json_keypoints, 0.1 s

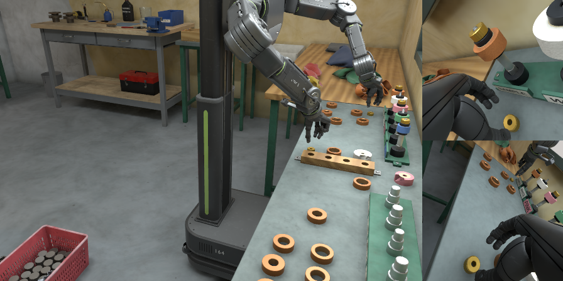R 339 -219 55, 0 0 -100, 43 90 0, 39, tips 12 13 105, 20 65 106, 5 65 105, -8 34 55, -18 32 50. L 525 230 53, 0 0 -100, -58 -81 0, 39, tips 13 -14 104, 21 -65 106, 5 -65 105, -8 -34 56, -17 -32 50. Base. Camera 442 -1351 563, -35 83 -43, 92 39 0
{"right": {"points": [338.3, -219.0, 174.9, 326.2, -246.1, 54.9, 351.3, -192.8, 54.8], "thumb": [12.1, 13.4, 104.6], "index": [20.5, 64.7, 105.6], "middle": [5.1, 65.1, 105.4], "ring": [-8.0, 33.5, 55.3], "little": [-17.9, 32.3, 49.8]}, "left": {"points": [525.1, 230.3, 173.3, 507.6, 206.4, 53.4, 541.9, 254.2, 53.3], "thumb": [13.0, -13.7, 104.3], "index": [20.6, -65.1, 105.7], "middle": [5.2, -65.1, 105.1], "ring": [-7.9, -33.6, 55.5], "little": [-17.5, -32.4, 50.0]}, "base": [0.0, 0.0, 0.000]}

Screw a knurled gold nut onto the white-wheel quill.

{"right": {"points": [338.1, -219.0, 174.9, 326.1, -246.2, 54.9, 351.2, -192.8, 54.8], "thumb": [12.1, 13.3, 104.5], "index": [21.0, 64.9, 105.2], "middle": [5.5, 65.7, 105.3], "ring": [-8.1, 34.0, 55.1], "little": [-17.7, 32.3, 49.8]}, "left": {"points": [523.6, 233.0, 157.8, 506.6, 208.0, 38.0, 540.6, 256.1, 37.6], "thumb": [12.9, -13.8, 104.3], "index": [20.5, -65.5, 105.7], "middle": [5.1, -65.7, 105.1], "ring": [-8.0, -34.1, 55.1], "little": [-17.3, -32.3, 50.0]}, "base": [0.1, 0.0, 0.000]}
